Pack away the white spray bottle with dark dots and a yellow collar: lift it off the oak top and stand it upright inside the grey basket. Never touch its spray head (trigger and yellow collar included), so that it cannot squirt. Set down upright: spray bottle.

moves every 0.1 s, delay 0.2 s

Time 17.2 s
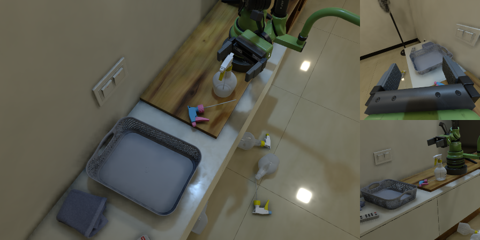C559 R536653385428514432432501573094

hold
R495502496501500499500
R488504490503499497500
R478509481506499495500
R469514472509498492500
R462520465511498490500
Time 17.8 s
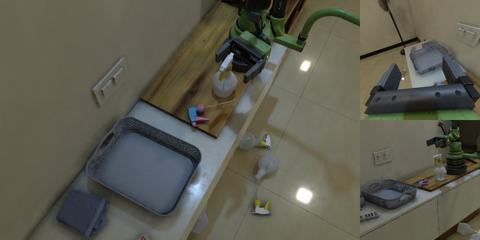C559 R533654382428517432431501573094

R456525461512497489500
R453531460512497488500
R453536460513497488500
R454541461513497488500
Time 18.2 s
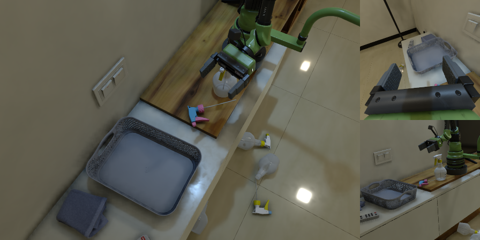C559 R521661370433533433429500571094

R456545462512497488500
R459550464512497489500
R462554467511498489500
R466556470510498490500
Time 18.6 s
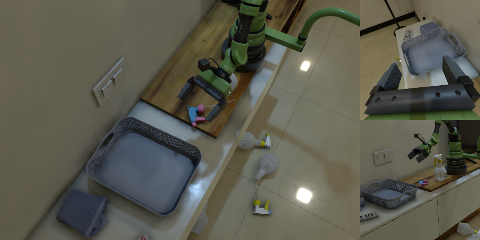C559 R507675358440550437427500569094

R471557473509498491500
R476555478508498492500
R482553482507498493500
R487550488505498495500
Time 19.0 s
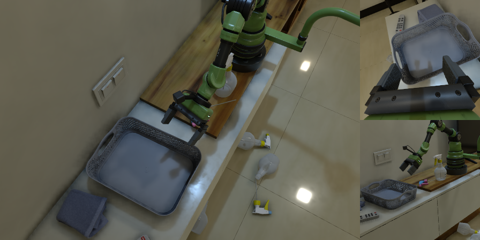C559 R497692349447562443426499567094

R493547494503498496500
R497539500502499498500
R500528504
R502517506
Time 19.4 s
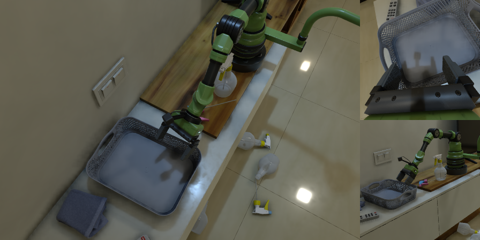C559 R493707346451568445425500566094

R504509506
R504505506
R504502505
hold
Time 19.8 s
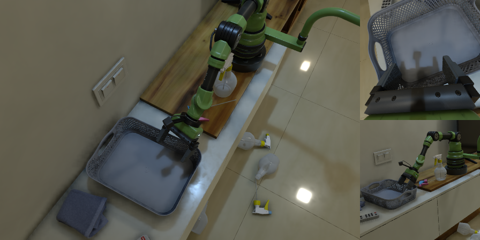C559 R494712348451568445425500566094

R502501503500500499500
hold
hold
hold
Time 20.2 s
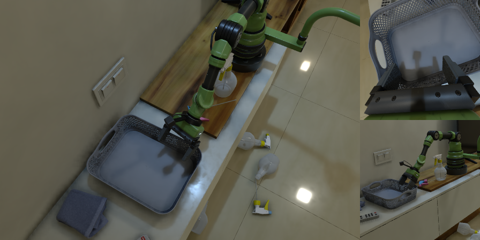C559 R495712349452568445425500566094

hold
R501501504501501499500
R502501509502502498500
R503502514503503496500
R504502516504504496500
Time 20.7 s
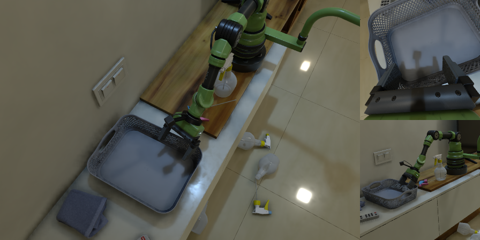C559 R495712350452569446425500566094

R504502515504504496500
R504501514503503497500
R502501509502502497500
hold
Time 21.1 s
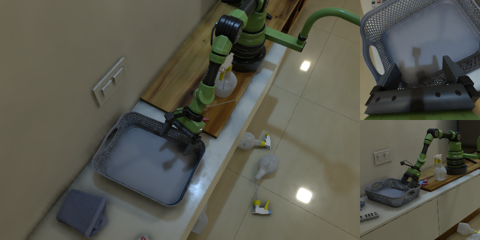C559 R496713355453573451428500569094

hold
hold
hold
R503490502
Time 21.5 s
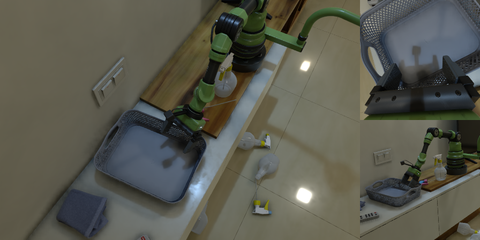C559 R496713356453574452428500570094

R507479505500501500500
R517467509499504500500
R529463514499508500500
R541468516498515500500
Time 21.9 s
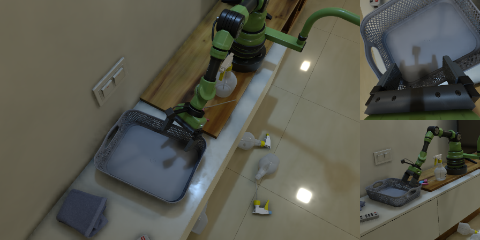C559 R499706358452574453430500571094

R550476517497520500500
R556483518497523500500
R559486520497525501500
R561489523497525502500
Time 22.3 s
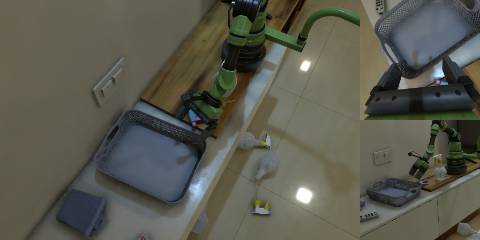C559 R512699363445573459443503582094

R562491527497526503500
R563495532498526503500
R562497537498526503500
R559500543499526503500
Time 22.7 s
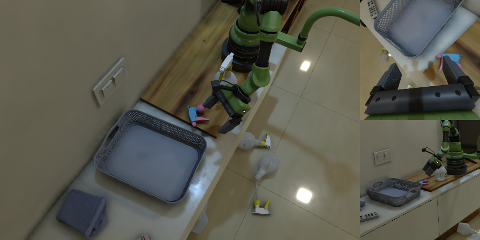C559 R531695370434570474467505594094

R554503548500526503500
R546506553502526504500
R538509555503525505500
R527511556504524507500
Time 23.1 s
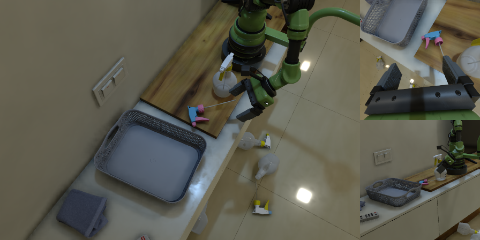C559 R549695384427567492494505600094

R517512556504524507500
R507512551504522507500
R499511546504519507500
R494509537503516506500
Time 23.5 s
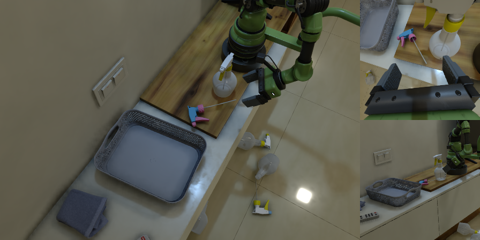C559 R556699402423562514519502598094

R493507529503512505500
R495504519502508503500
R497502510
hold
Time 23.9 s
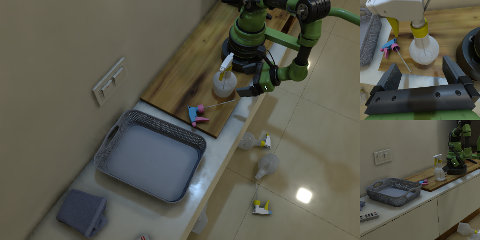C559 R554701412422556527533500594094

hold
hold
R495505502501500502500
R489509505502500504500
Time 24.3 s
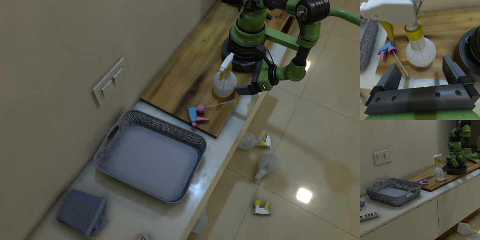C559 R554701413422556529535500594094

R482513508503500507500
R477514510503500508500
R476514511503500509500
R476512510503500508500
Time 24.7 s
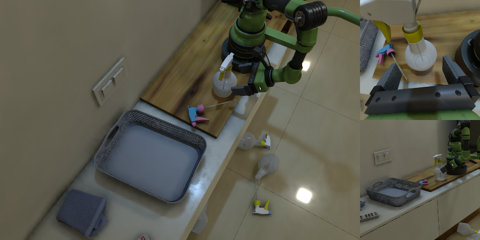C559 R549705415419550530535500594094

R478510509503500507500
R481508508502500506500
R485507506
R488505505
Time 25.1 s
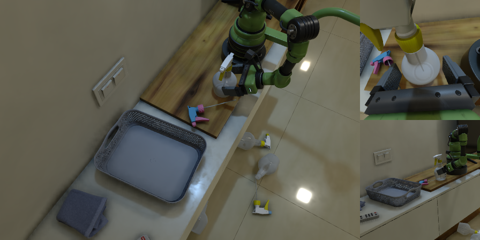C559 R541709418415542532535500594094

R492504503
hold
hold
R500500500
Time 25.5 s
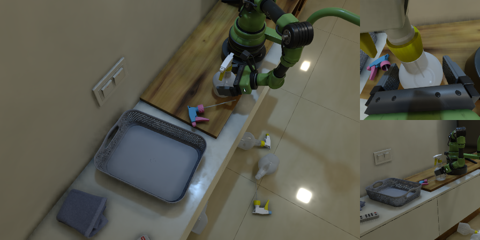C559 R539710419414541532535500594094

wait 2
R500500500500500500494
hold
R500500500500500500494
hold
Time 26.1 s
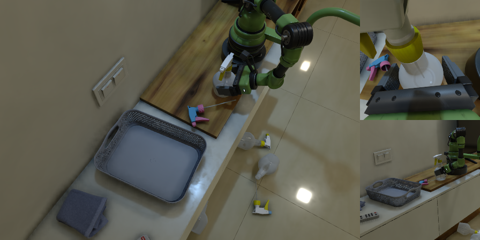C559 R538710419414541532535500594089

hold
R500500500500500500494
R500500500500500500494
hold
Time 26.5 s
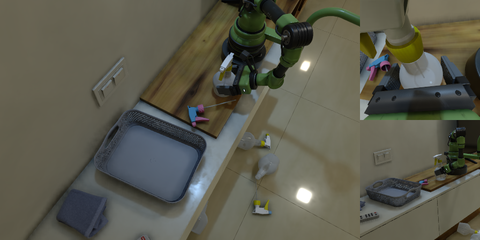C559 R538710419414541532535500594086

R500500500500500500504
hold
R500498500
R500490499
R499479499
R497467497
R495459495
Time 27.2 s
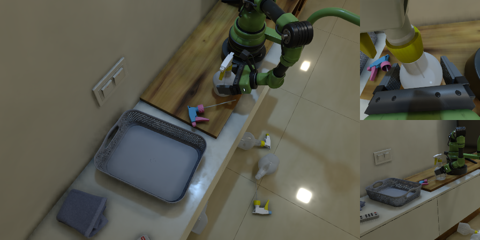C559 R538707419414541532535500594086

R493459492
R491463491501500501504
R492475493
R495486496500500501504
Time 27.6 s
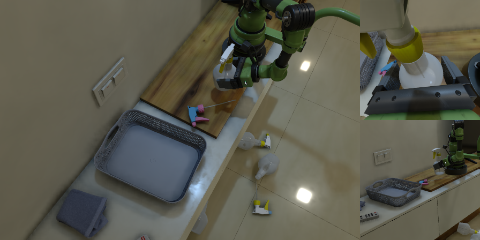C559 R536694416415541532535500594089

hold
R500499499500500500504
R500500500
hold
